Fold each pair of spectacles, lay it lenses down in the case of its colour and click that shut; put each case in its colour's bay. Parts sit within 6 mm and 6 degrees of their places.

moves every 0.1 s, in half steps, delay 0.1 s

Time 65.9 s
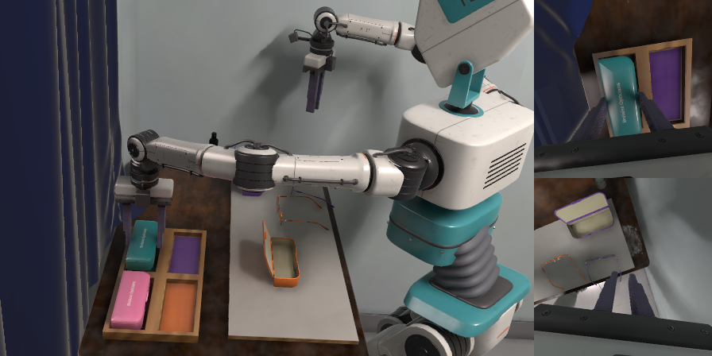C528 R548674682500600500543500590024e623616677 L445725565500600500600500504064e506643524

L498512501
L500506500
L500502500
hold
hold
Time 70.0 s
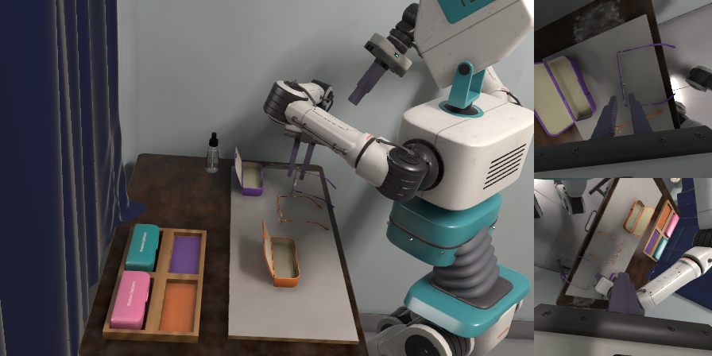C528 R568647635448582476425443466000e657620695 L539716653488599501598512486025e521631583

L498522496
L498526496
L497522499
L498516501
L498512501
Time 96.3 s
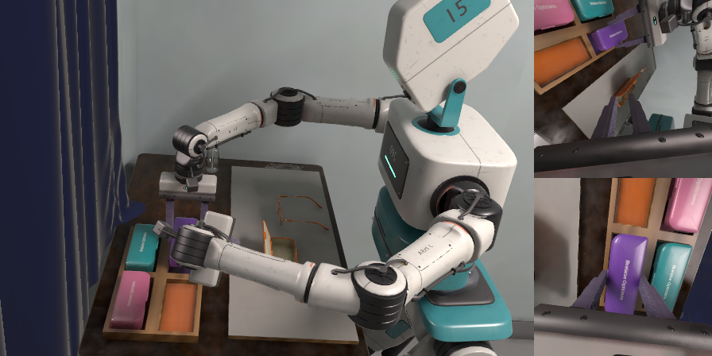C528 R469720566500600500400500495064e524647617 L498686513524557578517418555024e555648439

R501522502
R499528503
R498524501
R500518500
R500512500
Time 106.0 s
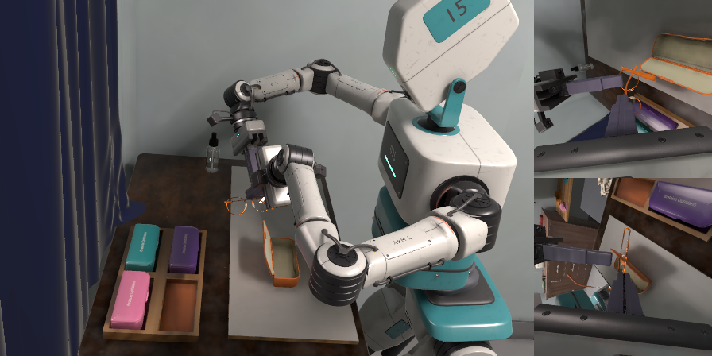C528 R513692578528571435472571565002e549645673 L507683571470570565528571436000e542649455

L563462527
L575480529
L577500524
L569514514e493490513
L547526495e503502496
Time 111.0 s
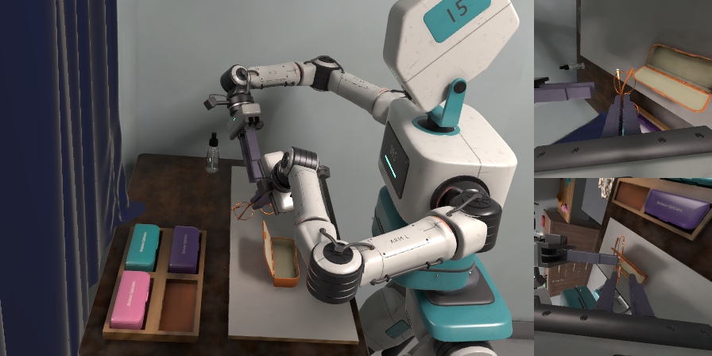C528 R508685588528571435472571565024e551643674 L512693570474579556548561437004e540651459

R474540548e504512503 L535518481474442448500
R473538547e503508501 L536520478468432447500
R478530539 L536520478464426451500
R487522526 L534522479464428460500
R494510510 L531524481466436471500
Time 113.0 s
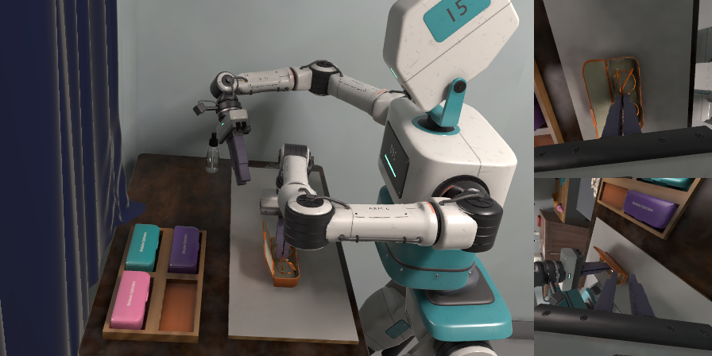C528 R502694599528571435472571565024e551646674 L528723562500600500600500506004e531648487

L500520500
hold
L500502500500500500510
L500502500500500500509
hold
hold
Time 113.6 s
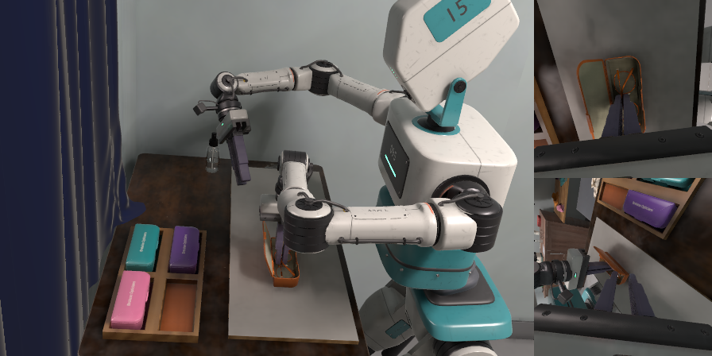C528 R502694599528571435472571565024e551646674 L528726562500600499600500506011e531650487

hold
hold
L500496500
L500478500
L500456500
L502436499500502500500
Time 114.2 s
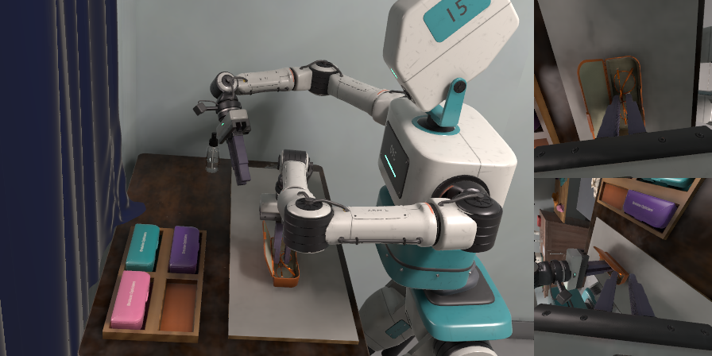C528 R502694599528571435472571565024e551646674 L528724562500600500600500506013e531649487

L502426499500504500500
L490424499
L474432498500500500487
L449454498500500500500
L430480497
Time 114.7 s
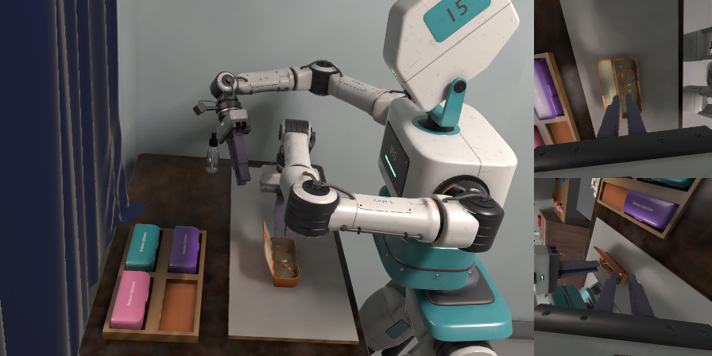C528 R502694599528571435472571565024e551646674 L524704561500600500600500504013e531639486

L430502497
L444520499
L470534499
L491540500
L498526501
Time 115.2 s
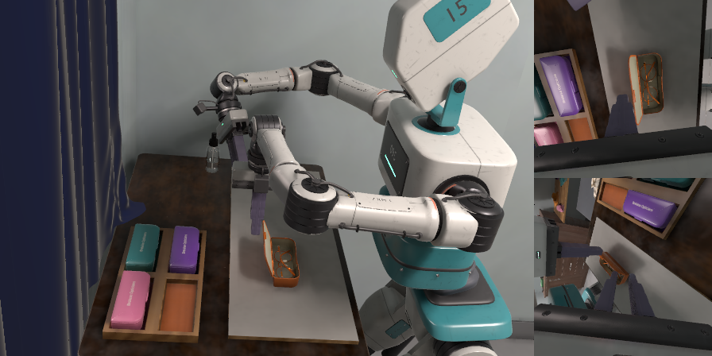C528 R502694599528571435472571565024e551646674 L511708560501600500600499504000e531642488

hold
L500502500
hold
hold
hold
L530500500
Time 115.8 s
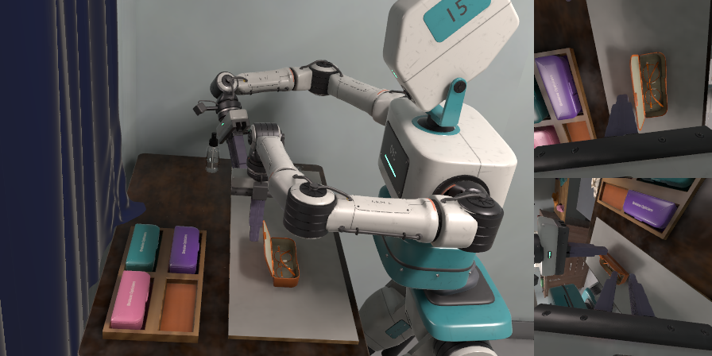C528 R502694599528571435472571565024e551646674 L510710561500600500600500504000e531643488

L558502502
L565504503
L564508501
L560516501
L552524503
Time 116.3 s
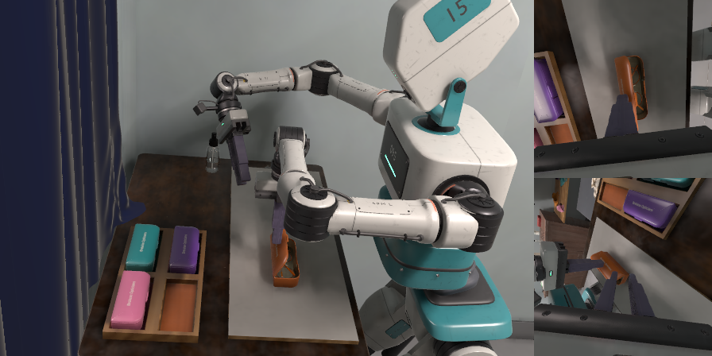C528 R502694599528570435472571565024e551646674 L526711561499600500600501504000e531643486

L540530503
L528530501
L518524499
L512520500
L505516502
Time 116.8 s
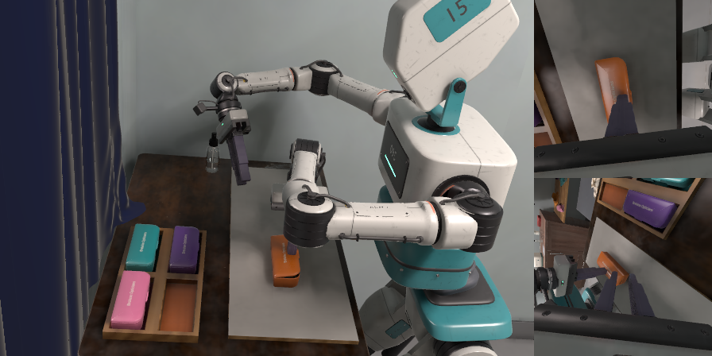C528 R502694599528571435472571565024e551646674 L535719562500600500600500504000e531647487

L501512502
L500510500
L499510498
hold
L499508498
L500498500
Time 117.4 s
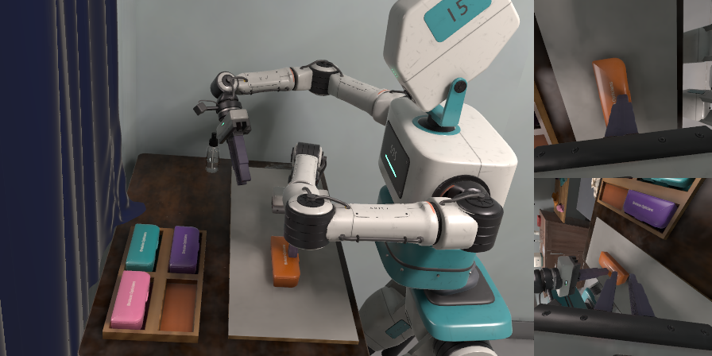C528 R502694599528571435472571565024e551646674 L535720562500600500600500504000e531648487

L497488499499500498540
L481480499500500500540
L470480499500500500540
L477488499500500500540
L491496500500500500540
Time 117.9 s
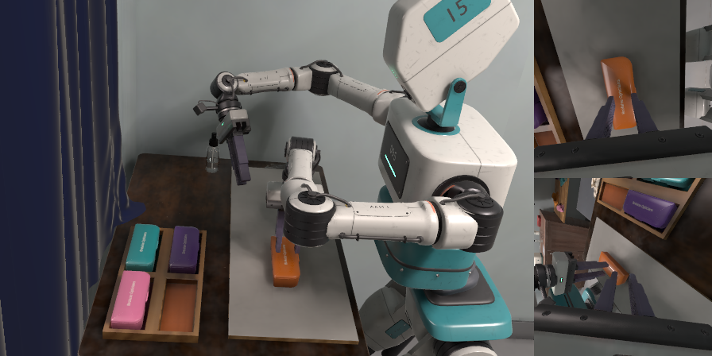C528 R502694599528571435472571565024e551646674 L531717562500600500600500504045e531646487

L500498500500500500531
hold
L500500500
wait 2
L500516500503500501500
L500530500504500500500
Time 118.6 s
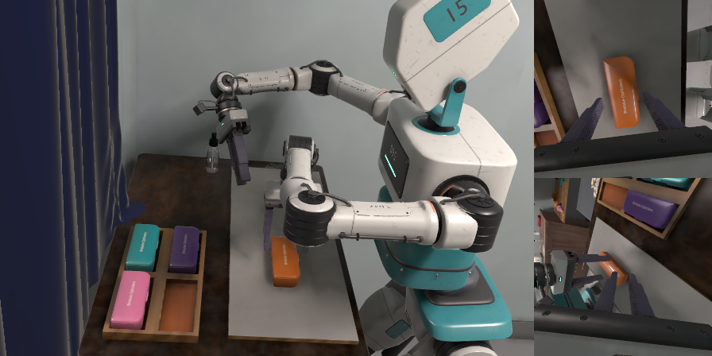C528 R502694599528571435472571565024e551646674 L530717562500600500600500504084e531646486

L500532500
L500530500
L500524500
L500516500
L500508500
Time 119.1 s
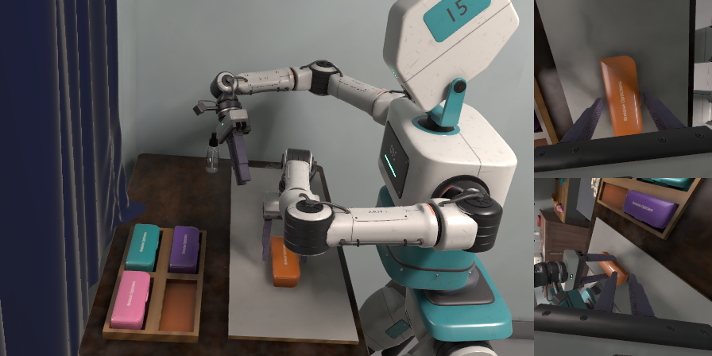C528 R502694599528571435472571565024e551646674 L530724562500600502600500504084e531650485

L500502500501500502460
L500500500501500502460
L500500500500500500460
hold
L500500500500500500460
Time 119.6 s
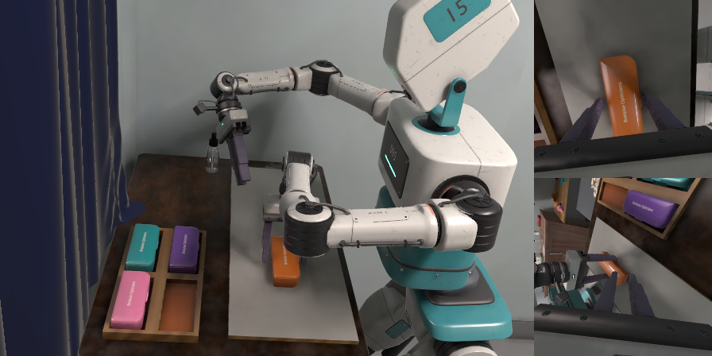C528 R502694599528571435472571565024e551646674 L530725562500600502600500504071e531651485

L500500500500500500460
L500496500500500500490
L497476499500500500490
L492456493500500500490
L468450474
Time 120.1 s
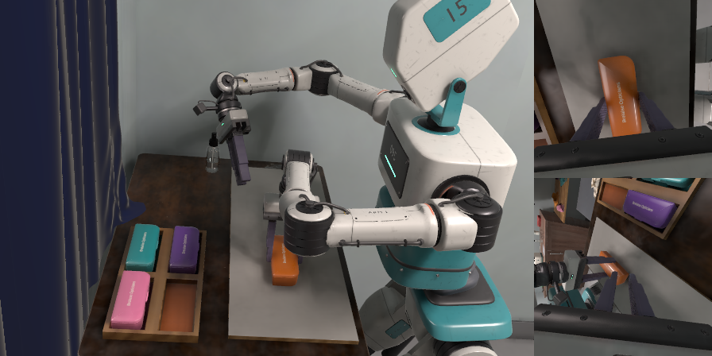C528 R502694599528571435472571565024e551646674 L530722561500600502600500504064e531648484

L442456457
L423474444
L413490438
L409498434497500499500
L408500432
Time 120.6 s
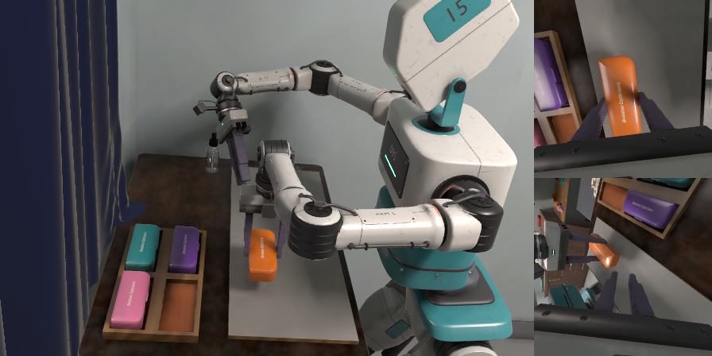C528 R502694599528571435472571565024e551646674 L514714549500600502600500504064e533645475

L409500434
L409500434499498503500
L411500433
L411500435
L417504441496500502500
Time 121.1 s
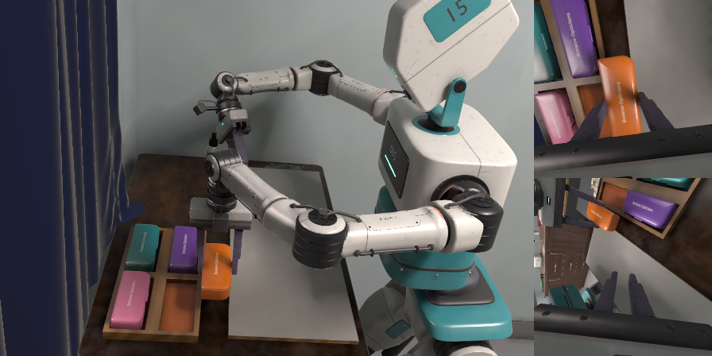C528 R502694599528571435472571565024e551646674 L488714530501600501600499505064e535646470

L429512450
L451522465
L471528480
L487520493
hold
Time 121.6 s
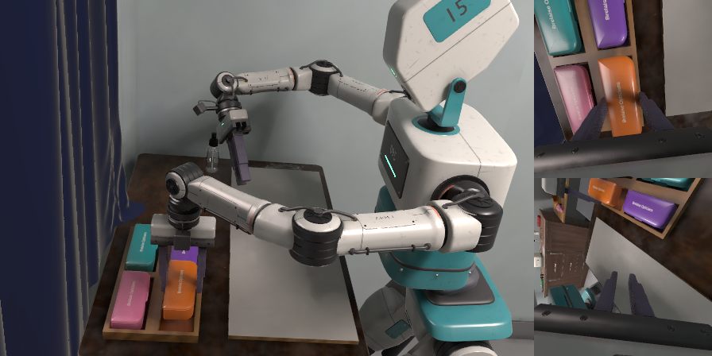C528 R502694599528571435472571565024e551646674 L472719518500600500600500505064e533648475

hold
hold
L499512498
L499524498
L500528500
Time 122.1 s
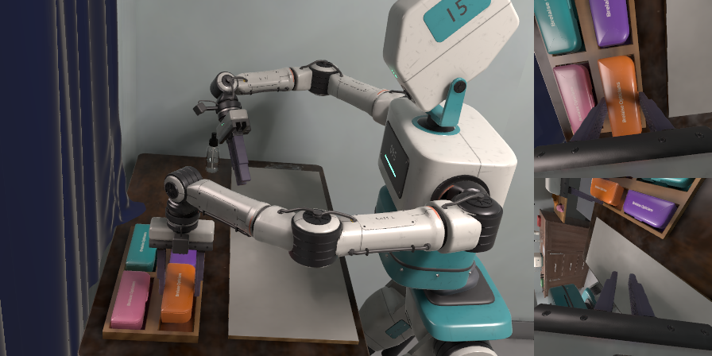C528 R502694599528571435472571565024e551646674 L472720518500600500600500505064e533649475

L500524500
L502518499
L500512500
L500506500
hold
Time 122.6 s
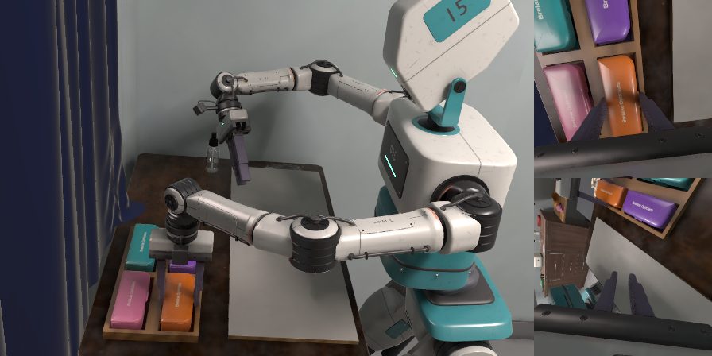C528 R502694599528571435472571565024e551646674 L472726517500600500600500505064e533652475

hold
L500502500497500499522
hold
hold
hold
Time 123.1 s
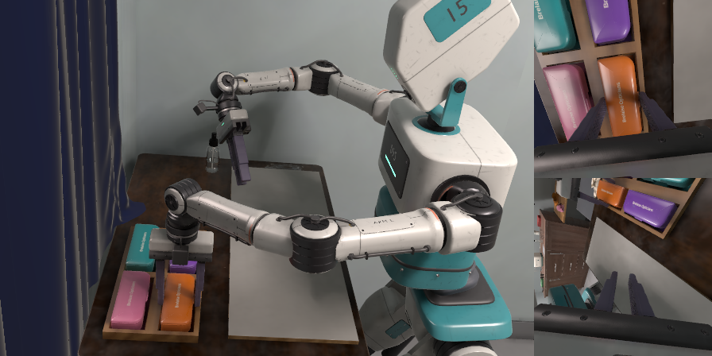C528 R502694599528571435472571565024e551646674 L472727517500600499600500505086e533652475

hold
hold
L500488500
L500468500
L500452500
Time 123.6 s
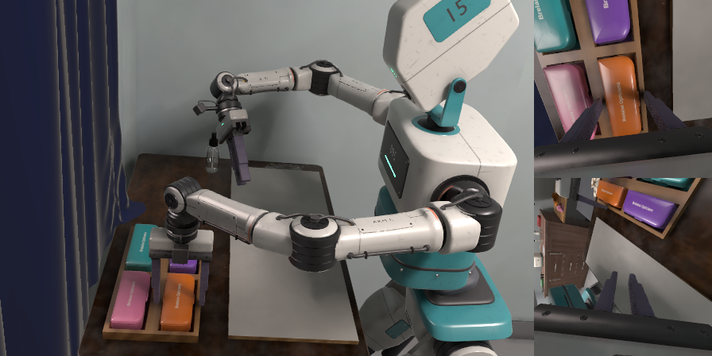C528 R502694599528571435472571565024e551646674 L472725517500600499600500505086e533651475

L500446500
L506436499
L516420500
L531416503502500499504
L550426504
